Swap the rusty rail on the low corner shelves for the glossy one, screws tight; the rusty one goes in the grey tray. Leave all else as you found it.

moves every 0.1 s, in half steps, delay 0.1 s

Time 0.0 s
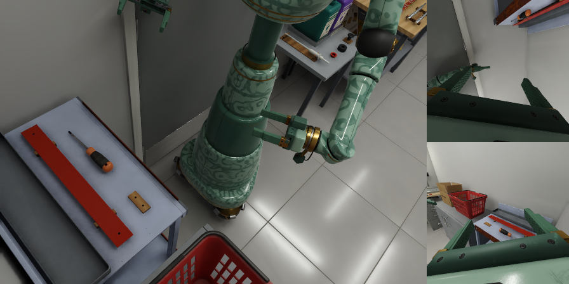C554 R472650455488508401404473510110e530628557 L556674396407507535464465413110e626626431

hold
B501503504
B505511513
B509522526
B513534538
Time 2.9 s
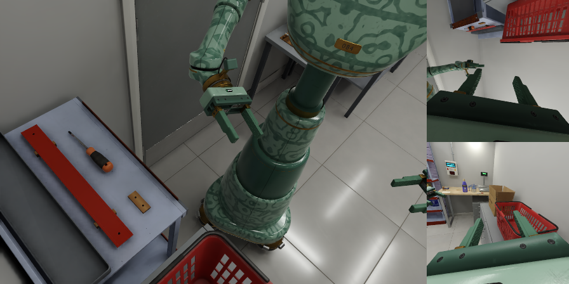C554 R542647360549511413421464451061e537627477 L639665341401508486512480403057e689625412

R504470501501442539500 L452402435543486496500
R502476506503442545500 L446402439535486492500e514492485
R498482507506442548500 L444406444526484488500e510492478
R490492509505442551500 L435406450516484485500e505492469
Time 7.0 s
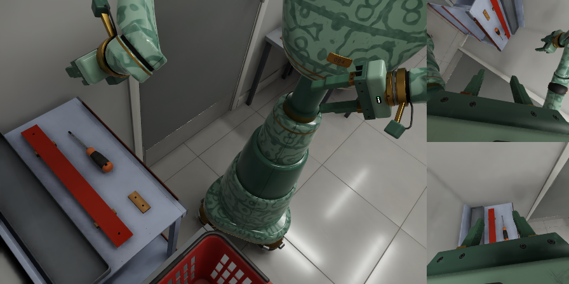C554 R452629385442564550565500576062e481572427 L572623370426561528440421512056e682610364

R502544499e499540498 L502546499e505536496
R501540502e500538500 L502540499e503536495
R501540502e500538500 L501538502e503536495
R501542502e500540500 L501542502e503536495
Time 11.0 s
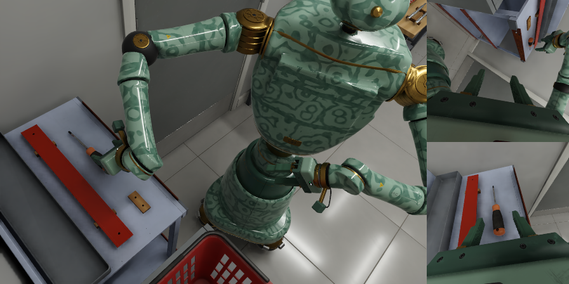C554 R452710385442564550565500576062e475648425 L572703370426561528440421512056e684684351

hold
hold
R492518502498502499490
R485538505495502497500 L501500502
R479556506495500497500
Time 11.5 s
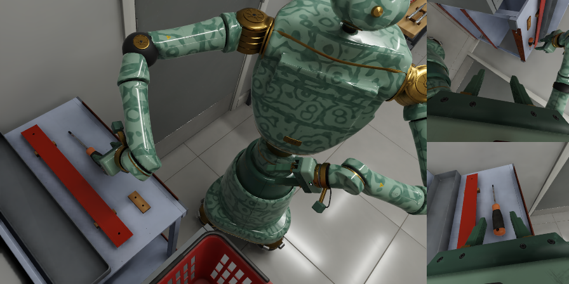C554 R451713386443565550566500575052e475649425 L573703370426561528440421512056e684684351

R477562507493500498500
R479556508
R486546508498500499500
R492534507
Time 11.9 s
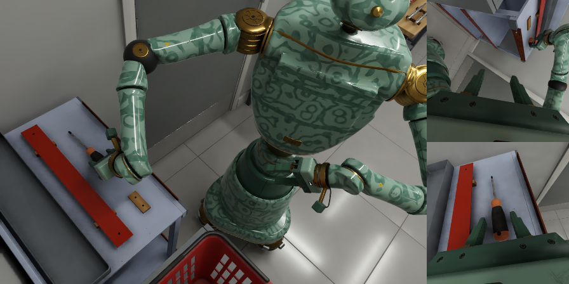C554 R447725387444567548566501575052e476656426 L572704370426561528440421512056e684684351

R495522506
R499510502
hold
hold
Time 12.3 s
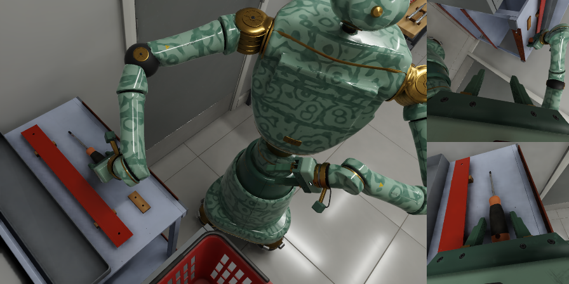C554 R446729388444568548566501575052e476658426 L572704370426561528440421512056e684684351

R500500500498500501460
R500500500498500501460
R500500500500500500462
hold
hold
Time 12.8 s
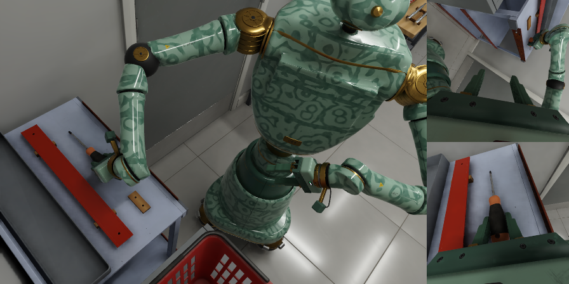C554 R446729388444568548566502575033e476658426 L572704370426561528440421512056e684684351

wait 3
R501490502
R501480502
R504456507
R512438513498500501500
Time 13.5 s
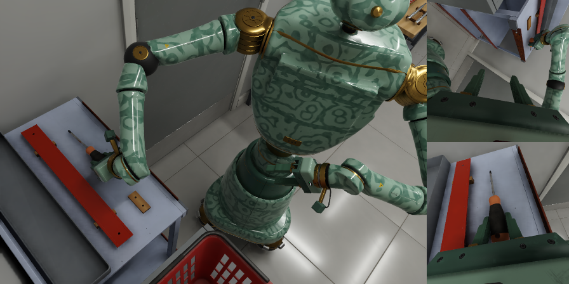C554 R446727388444568548566502575033e476657427 L572704370426561528440421512056e684684351

R518432526492498507500
R522442539481496514500
R520470554466492525500
R518496561452488535500
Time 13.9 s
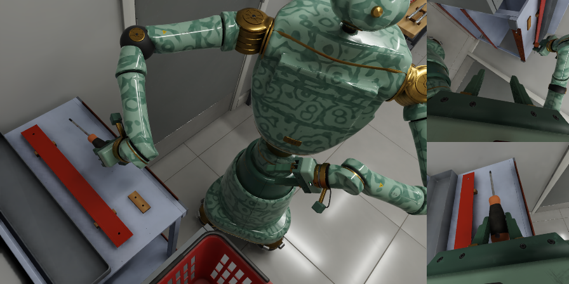C554 R449715392440569541564510576033e472651437 L572704370426561528440421512056e684684351

R519508563444484542500
R519508559441480540500
R520502553443476540500
R520496546443474540500
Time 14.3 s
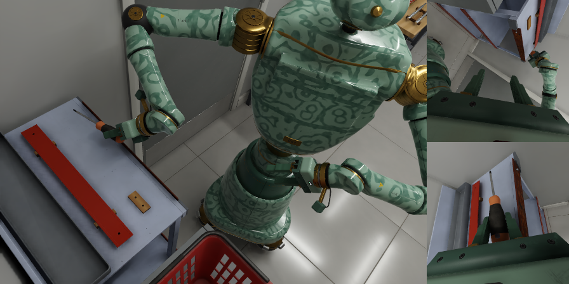C554 R453715405419559508547555570033e470651460 L572704370426561528440421512056e684684351

R520488540442472538500
R522480533446468537500
R524472526448464536500
R527468519449460534500
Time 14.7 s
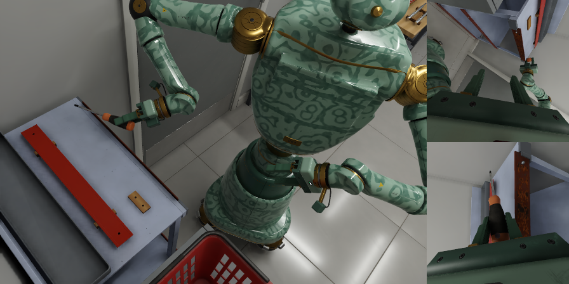C554 R458713414409531471515587546033e473651475 L572704370426561528440421512056e684684351

R527466513457458530500
R529462506460456526500
R535458500463452521500
R544456493466448518500
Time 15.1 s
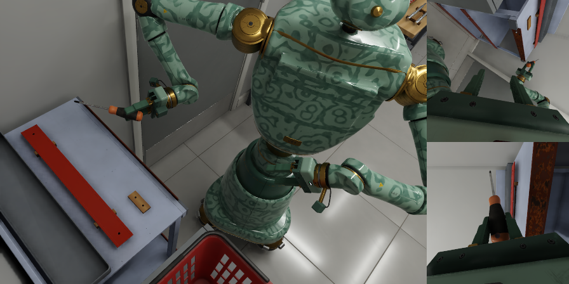C554 R463706417420498440486598515033e474650479 L572704370426561528440421512056e684684351

R554458486470442513500
R563464481473436506500e502484508 Le502500499
R576474475478432496500
R588488474484432488500 L500500500
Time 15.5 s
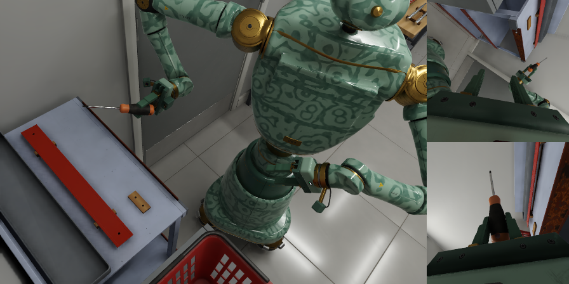C554 R474698414451476416478596485033e475647482 L572704370426561528440421512056e684684351

R598506473488434481500 L497502503
R607526475492436473500 L490506509
R612546475496440466500 L469514522
R609560480499446463500 L450524536
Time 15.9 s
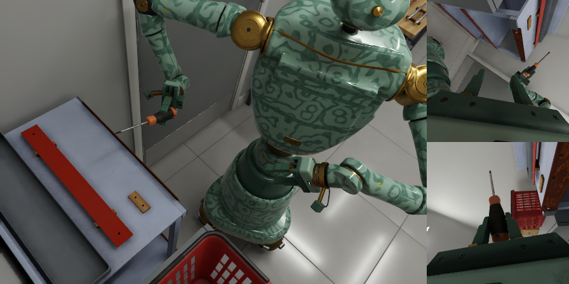C554 R495699410490471405503596471033e474650480 L571704371426561528440421512056e683685351

R606572485501452462500 L435532548
R603580488501458462500 L428538553
R598584492501464462500e519604430 L425540556
R590580494502470464500 L423538556
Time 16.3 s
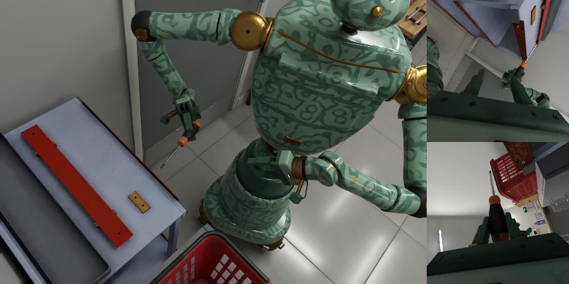C554 R517714407516470406539589478033e474667468 L559711380426561528439421512056e669692353

R568562497503478474500 L429534555
R546540499503486482500 L436532550
R523518500 L451524538
R508506498501498498500 L468518524
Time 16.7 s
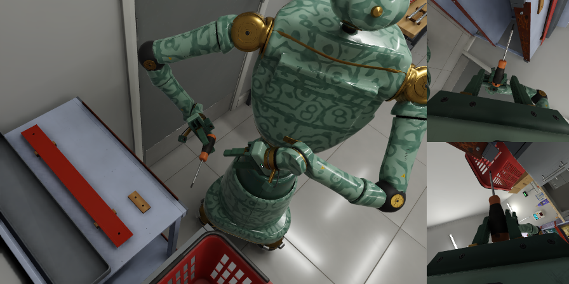C554 R531727406525467409559579488033e480684459 L543718391426561528439421512056e653699359

L484510511
L495502506
hold
hold
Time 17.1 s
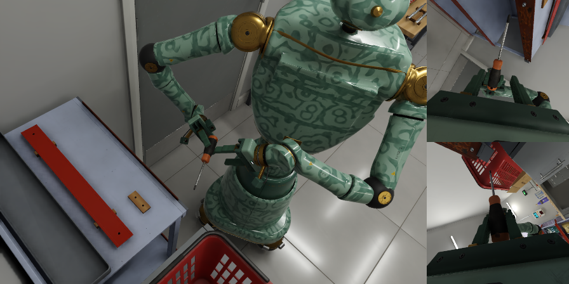C554 R532728406526468409561579489033e480684459 L539721394426561528439421512056e649701362

R500498500498500501500
hold
L494506502499500502494
L482516503498498501500
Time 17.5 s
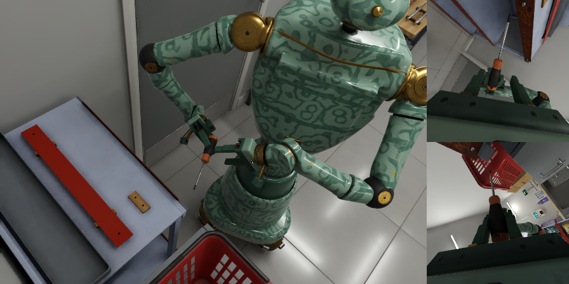C554 R532728406526467409560579488033e480684459 L539721394426561528440421512054e649701362

L469528507498498501500
L457538509498496501500
L455540511
L460534512498498501500
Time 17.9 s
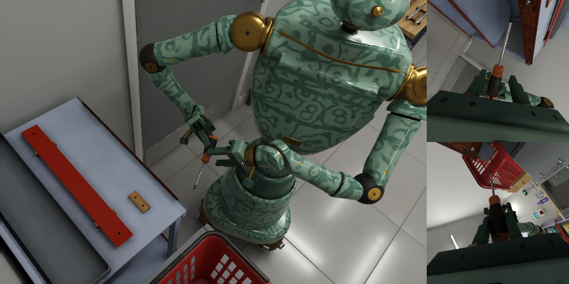C554 R532728406526467409560579488033e480684459 L531728396425561526440421512050e644703366

L469524509
L479518506
L487512506
hold
